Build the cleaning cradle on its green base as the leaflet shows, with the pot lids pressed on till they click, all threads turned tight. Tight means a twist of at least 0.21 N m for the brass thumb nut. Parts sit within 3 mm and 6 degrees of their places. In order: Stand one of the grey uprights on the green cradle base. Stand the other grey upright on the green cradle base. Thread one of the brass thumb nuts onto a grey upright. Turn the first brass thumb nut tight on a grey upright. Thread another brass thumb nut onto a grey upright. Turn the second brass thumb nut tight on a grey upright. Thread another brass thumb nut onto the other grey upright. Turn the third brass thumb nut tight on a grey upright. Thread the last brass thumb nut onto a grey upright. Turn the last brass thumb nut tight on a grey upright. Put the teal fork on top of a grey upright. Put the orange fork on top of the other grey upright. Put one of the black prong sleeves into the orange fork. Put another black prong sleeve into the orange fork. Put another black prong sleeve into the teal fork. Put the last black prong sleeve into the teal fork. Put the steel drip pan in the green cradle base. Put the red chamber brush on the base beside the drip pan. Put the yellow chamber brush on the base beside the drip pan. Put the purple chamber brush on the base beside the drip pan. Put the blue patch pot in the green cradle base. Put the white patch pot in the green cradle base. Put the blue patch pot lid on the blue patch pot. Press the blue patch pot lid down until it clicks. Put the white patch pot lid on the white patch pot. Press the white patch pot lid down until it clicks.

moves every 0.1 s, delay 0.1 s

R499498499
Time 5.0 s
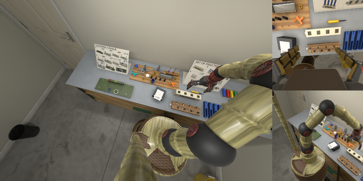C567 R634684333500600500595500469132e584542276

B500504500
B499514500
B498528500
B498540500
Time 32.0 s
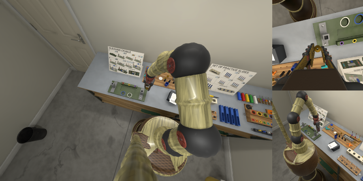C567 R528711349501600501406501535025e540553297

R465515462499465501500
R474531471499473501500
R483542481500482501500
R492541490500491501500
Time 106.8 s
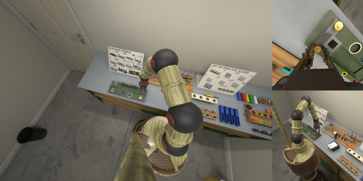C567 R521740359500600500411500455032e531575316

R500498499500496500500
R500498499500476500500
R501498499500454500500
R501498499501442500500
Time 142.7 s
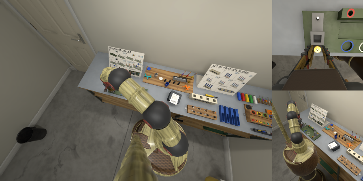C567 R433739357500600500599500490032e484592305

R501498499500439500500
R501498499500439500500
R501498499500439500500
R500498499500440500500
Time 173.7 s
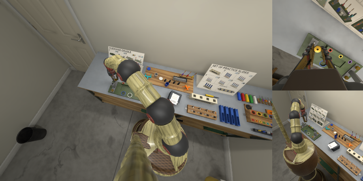C567 R443723382501600501595498532025e493590314

R499519499
R501512499
R501505498501500501500
hold
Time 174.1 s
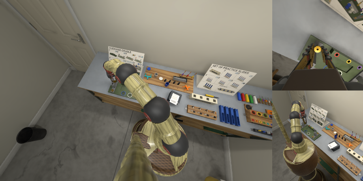C567 R440732382501600501595499530025e491597315

hold
hold
hold
hold
R502498499
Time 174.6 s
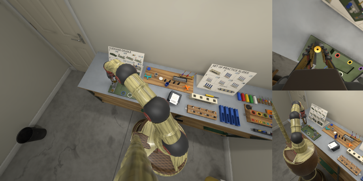C567 R440733382500600501595500530025e490598315

R503498498
R503498498
hold
hold
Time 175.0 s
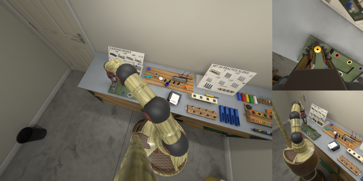C567 R440733382500600501595500530025e491597315

R501503499499500500500
R501508499
R502512499
R500510500
R501509498
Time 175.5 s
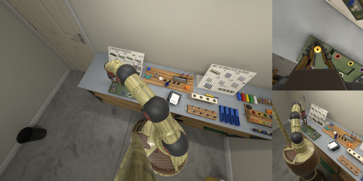C567 R440736383500600500595500530025e490601317

hold
hold
R502498498500524500500
R501498498499548499500
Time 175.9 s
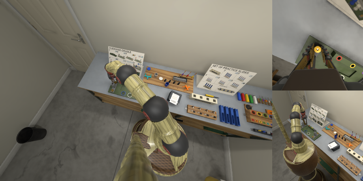C567 R440738383500600500596500528025e490602317

R501498498499560499500
R501498498500561499500
R501497498500561499500
R501497498500560499500
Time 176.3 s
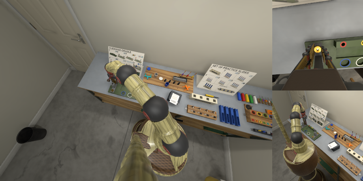C567 R440738382500600500591500457025e490602317

R501497499500560499500
R501497499500561499500
R501497499499561499500
R501497499499561499500
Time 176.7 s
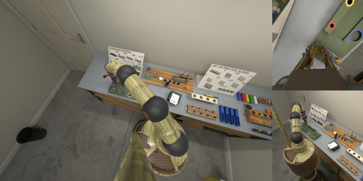C567 R441738382500600500527500404025e490602317

R501497499500561499500
R501498498500557499510
R501498499500537500507
R501497499500515500500
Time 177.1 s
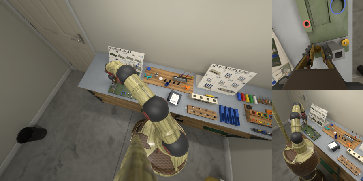C567 R441738383500600500447500416025e490602317

hold
hold
R501498498
R501498498500496500500
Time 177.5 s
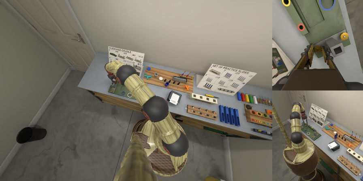C567 R441738383500600500436500423032e490602317

R501498498500476500500
R501498498500454500500
R501498498500442501500
R501498498500440501500
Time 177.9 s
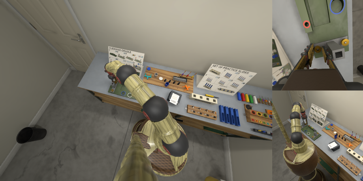C567 R441738383500600500463500407032e490602317

R501498499500439501500
R501498499500439500500
R501498499500439500500
R500497498500439500500
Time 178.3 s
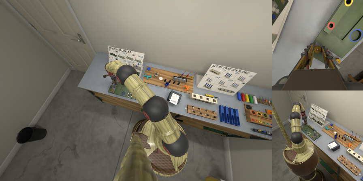C567 R441738383500600500555499417032e490602317

R501498498500439501500
R501498499500440501500
R501498499500440501500
R501497499500443500485
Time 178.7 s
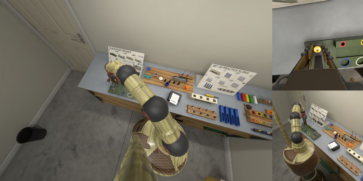C567 R441738382500600500597500477032e490602317

R501498499500463500500
R501498499500485500500
hold
hold
